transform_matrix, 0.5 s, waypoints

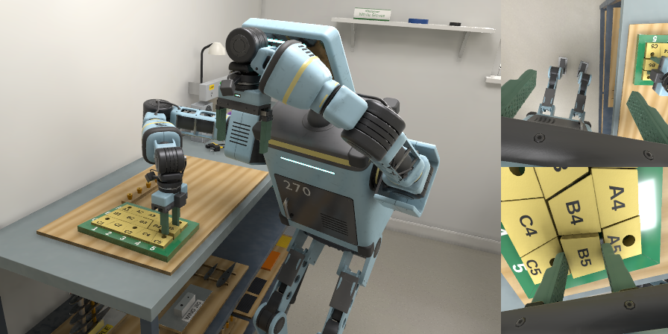R 408 -295 895, 0 0 -100, -98 -20 0, 41. L 431 -35 1225, 1 0 -100, 0 -100 0, 110. Base. Camera 1132 492 1513, -76 -54 -37, -60 80 6
right matrix: 0.203 -0.979 -0.003 0.408 -0.979 -0.203 -0.002 -0.295 0.001 0.003 -1.000 0.895; gripper: 0.041
left matrix: 1.000 -0.001 0.006 0.431 -0.001 -1.000 0.001 -0.035 0.006 -0.001 -1.000 1.225; gripper: 0.110
base: 0.000 0.000 0.000

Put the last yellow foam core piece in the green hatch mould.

right matrix: 0.202 -0.979 -0.003 0.407 -0.979 -0.202 -0.002 -0.295 0.001 0.003 -1.000 0.893; gripper: 0.058
